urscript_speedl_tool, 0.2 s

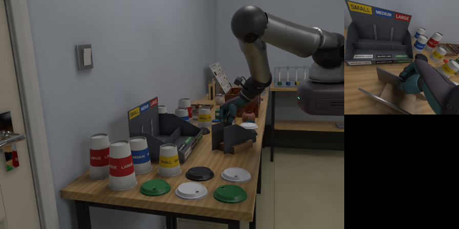R 197 340 1205, -24 93 -26, -66 4 75, 0, tips 15 39 124, 20 52 124, 4 52 124, -12 66 122, -28 68 109. Base. Camera 427, -1 22 97, 100 5 0

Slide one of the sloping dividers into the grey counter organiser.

speedl(in_tool([0.035, -0.003, -0.085, -0.03, 0.04, 0.03]), a=5)
rq_move(254)
set_thumb([0.000, 0.000, 0.000])
set_index([0.000, 0.000, 0.000])
set_middle([0.000, 0.000, 0.000])
set_ring([0.000, 0.000, 0.000])
set_little([0.000, 0.000, 0.000])
set_base([0.000, 0.000, 0.00])
